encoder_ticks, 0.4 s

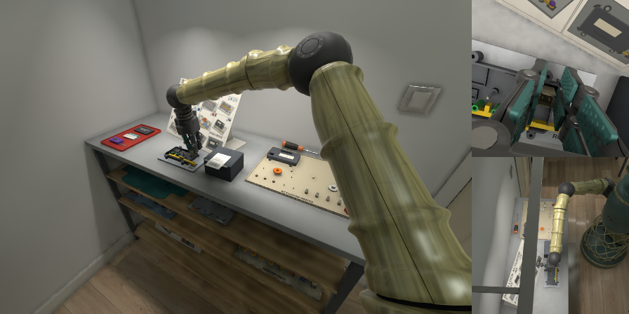R joints 122 6 48 73 -56 -70 89, 892 33 57, 13 -12 -98, -64 -77 1, 19. Torso joints 482. Base. Camera 137 -16 490, 82 -14 -55, -17 -98 0
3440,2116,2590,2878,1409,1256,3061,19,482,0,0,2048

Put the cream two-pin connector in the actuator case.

3440,2115,2590,2876,1415,1251,3059,34,482,0,0,2048
